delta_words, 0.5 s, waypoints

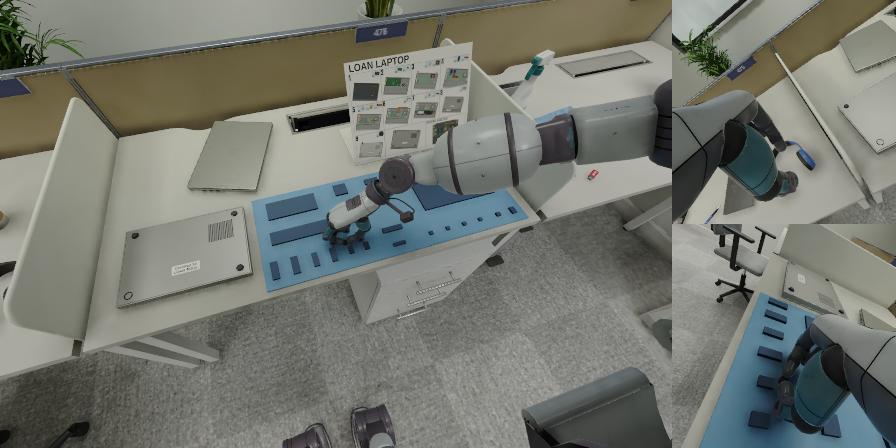R 24 680 370, -4 99 -14, -99 -6 -8, 0, tips 24 43 133, 27 72 135, 9 54 82. L -675 371 93, -1 100 0, 29 0 -96, 20, tips 21 -30 153, 22 -86 154, 9 -54 93. Base. Head -17 58. Camera 1435, 0 85 53, 100 0 0

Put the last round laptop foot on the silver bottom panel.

R left 9 up 17 near 1 cw 1 open 1t501503498i501497498m500501496 L close 1t500500500i500500500m500500500 B500500500
